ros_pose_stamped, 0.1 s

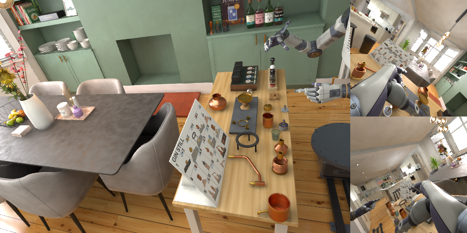R 478 -27 276, -29 93 -23, 86 36 37, 96, tips 15 -12 123, 21 106 124, 4 106 125, -13 107 122, -28 104 102. L 372 414 257, 74 -64 -22, -67 -73 -15, 72, tips 15 12 123, 15 -106 124, 6 -44 75, -10 -40 66, -21 -39 60. Base. Camera 533 1461 899, 37 -73 -58, -93 -30 -21
right_pose: {position: {x: 0.4782, y: -0.0267, z: 0.2759}, orientation: {x: -0.335, y: -0.708, z: -0.458, w: 0.421}}
right_gripper: {position: 0.0960}
right_thumb: {thumb_x: 0.0149, thumb_y: -0.0120, thumb_z: 0.1231}
right_index: {index_x: 0.0211, index_y: 0.1056, index_z: 0.1242}
right_middle: {middle_x: 0.0039, middle_y: 0.1063, middle_z: 0.1253}
right_ring: {ring_x: -0.0126, ring_y: 0.1067, ring_z: 0.1216}
right_little: {little_x: -0.0281, little_y: 0.1043, little_z: 0.1022}
left_pose: {position: {x: 0.3717, y: 0.4141, z: 0.2568}, orientation: {x: 0.710, y: -0.328, z: 0.599, w: 0.172}}
left_gripper: {position: 0.0720}
left_thumb: {thumb_x: 0.0151, thumb_y: 0.0123, thumb_z: 0.1230}
left_index: {index_x: 0.0153, index_y: -0.1055, index_z: 0.1238}
left_middle: {middle_x: 0.0060, middle_y: -0.0438, middle_z: 0.0746}
left_ring: {ring_x: -0.0097, ring_y: -0.0403, ring_z: 0.0663}
left_little: {little_x: -0.0215, little_y: -0.0392, little_z: 0.0598}
base: {forward: 0.0000, left: 0.0000, turn_left: 0.000}

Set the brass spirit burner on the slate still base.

right_pose: {position: {x: 0.4783, y: -0.0269, z: 0.2761}, orientation: {x: -0.335, y: -0.707, z: -0.458, w: 0.421}}
left_pose: {position: {x: 0.4056, y: 0.3601, z: 0.2647}, orientation: {x: 0.672, y: -0.430, z: 0.575, w: 0.182}}
left_gripper: {position: 0.0718}
left_thumb: {thumb_x: 0.0151, thumb_y: 0.0120, thumb_z: 0.1231}
left_index: {index_x: 0.0154, index_y: -0.1057, index_z: 0.1241}
left_middle: {middle_x: 0.0059, middle_y: -0.0435, middle_z: 0.0748}
left_ring: {ring_x: -0.0098, ring_y: -0.0406, ring_z: 0.0664}
left_little: {little_x: -0.0210, little_y: -0.0393, little_z: 0.0603}
